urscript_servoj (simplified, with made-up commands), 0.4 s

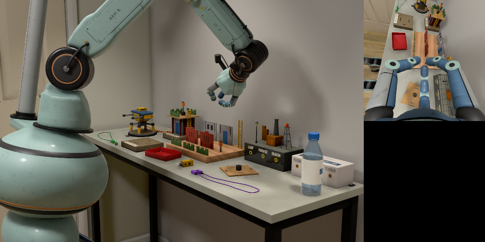R joints 31 29 102 58 77 -42, 446 -53 917, 17 80 -58, 94 -31 -16, 13, tips 0 -18 145, 11 6 144, -11 6 144. Torso joints 189. Camera -487 -1235 1121, 54 82 -18, 83 -55 -1
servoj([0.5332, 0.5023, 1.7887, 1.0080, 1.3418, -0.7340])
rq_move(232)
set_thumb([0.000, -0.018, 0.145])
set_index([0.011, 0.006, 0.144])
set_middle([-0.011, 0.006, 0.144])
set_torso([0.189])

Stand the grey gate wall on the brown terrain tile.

servoj([0.3743, 0.5941, 1.6043, 0.9671, 1.3164, -0.6696])
rq_move(218)
set_thumb([0.000, -0.018, 0.147])
set_index([0.016, 0.009, 0.147])
set_middle([-0.016, 0.009, 0.147])
